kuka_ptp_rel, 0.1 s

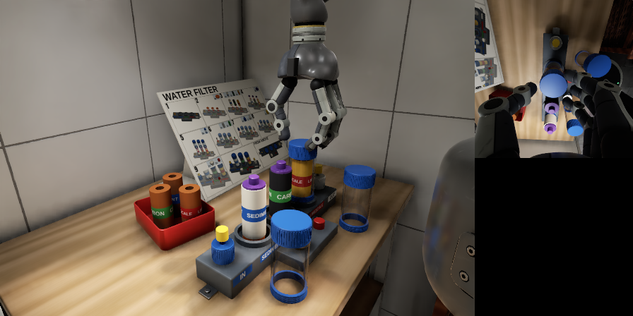R joints -16 29 -19 111 1 49 122, 564 1 914, 0 0 -100, -84 -55 0, 64, tips 0 -45 175, 30 27 178, 0 42 178, -30 30 178. Torso joints 752. Camera 41 310 1081, 90 -28 -34, -31 -95 -3

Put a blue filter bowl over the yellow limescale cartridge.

PTP_REL {A1 2.14, A2 -0.42, A3 2.54, A4 0.04, A5 -2.17, A6 0.03, A7 -10.03}
GRIP(68.8)
SET_thumb({thumb_x 0.0, thumb_y 2.6, thumb_z 1.0})
SET_index({index_x 0.0, index_y -1.0, index_z 0.9})
SET_middle({middle_x 0.0, middle_y -2.5, middle_z 0.0})
SET_ring({ring_x 0.0, ring_y -1.4, ring_z 0.9})
